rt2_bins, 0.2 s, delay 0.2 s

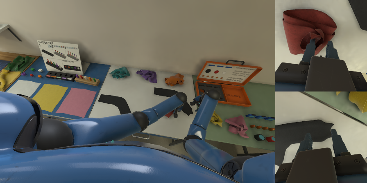R 503 -379 881, 8 0 -100, -82 -57 -7, 49. L 456 -211 844, 2 -3 -100, -28 -96 3, 29. Base. Head 10 58. Camera 98 11 1644, 52 9 -85, 17 -98 0

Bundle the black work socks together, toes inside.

0 128 128 128 128 128 128 122 128 129 140 127 126 128 167 128 128 128 128 128
